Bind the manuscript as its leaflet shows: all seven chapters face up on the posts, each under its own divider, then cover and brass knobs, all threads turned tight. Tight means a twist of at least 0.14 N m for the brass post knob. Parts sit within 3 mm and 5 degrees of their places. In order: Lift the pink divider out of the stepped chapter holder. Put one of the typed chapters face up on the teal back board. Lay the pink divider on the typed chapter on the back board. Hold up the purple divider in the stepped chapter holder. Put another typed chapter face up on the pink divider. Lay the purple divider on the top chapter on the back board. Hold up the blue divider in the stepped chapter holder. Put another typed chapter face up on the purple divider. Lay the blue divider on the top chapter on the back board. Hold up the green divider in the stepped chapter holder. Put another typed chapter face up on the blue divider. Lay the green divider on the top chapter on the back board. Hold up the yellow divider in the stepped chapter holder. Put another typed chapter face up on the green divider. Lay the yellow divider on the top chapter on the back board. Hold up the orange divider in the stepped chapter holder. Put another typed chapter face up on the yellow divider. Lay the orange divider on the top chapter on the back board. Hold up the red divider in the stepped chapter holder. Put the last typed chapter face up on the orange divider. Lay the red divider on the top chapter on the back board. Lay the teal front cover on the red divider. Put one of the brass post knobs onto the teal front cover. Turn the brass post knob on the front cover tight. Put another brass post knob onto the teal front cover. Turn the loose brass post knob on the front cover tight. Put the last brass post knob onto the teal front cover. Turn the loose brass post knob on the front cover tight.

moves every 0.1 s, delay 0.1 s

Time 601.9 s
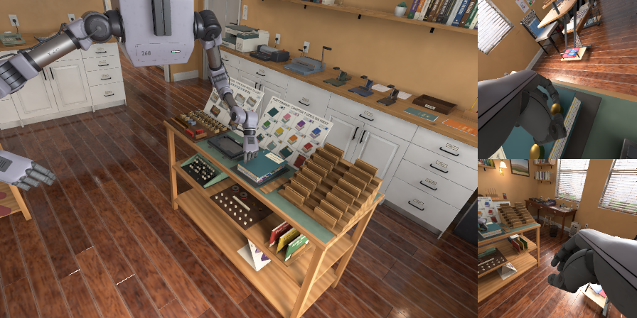C535 R370638410533585541590485460014t515532625i522562625m505561626r489540566l473537560e314588475 L527703543501600501500499600007t516469608i522439609m505455563r488457555l472461551e486624628

L500500499499550502500
L500500498500542502500
L500500499500531501500
L500500499500521501500t501488495i499512494
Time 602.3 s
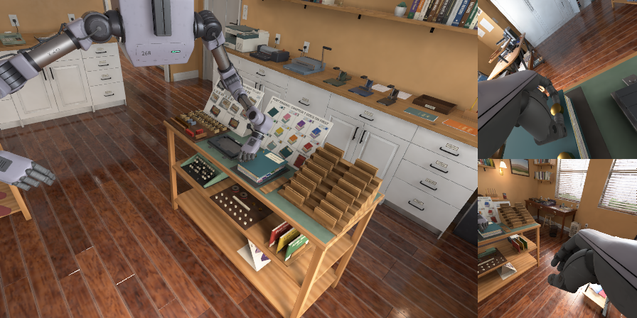C535 R370638410533585541590485460014t515532625i522562625m505561626r489540566l473537560e314588475 L527703542501600500566500575007t516469608i522439609m505455563r488457555l472461551e501625619

L500500499500510501500t500499500i500501500
Lt500501500i500499500
Lt500501500
L500499500501489500500t500499500i500501500
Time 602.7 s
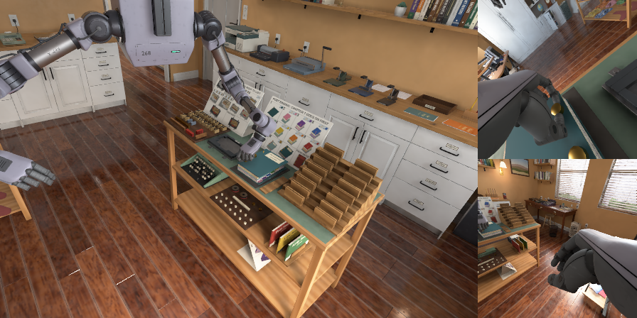C535 R369638410533585541590485460014t515532625i522562625m505561626r489540566l473537560e314588475 L527703542500600500579500561009t517471608i522438610m505455563r488457555l472461551e502626614

L500498500501465500500t500499500i500501500
L500498502500447500500t499503500i500497499
L500499502499439500500t500507500i501491499m500501503r500501503l500501502
L500499501499438499500t499507500i501491499m500501507r500502506l500501504
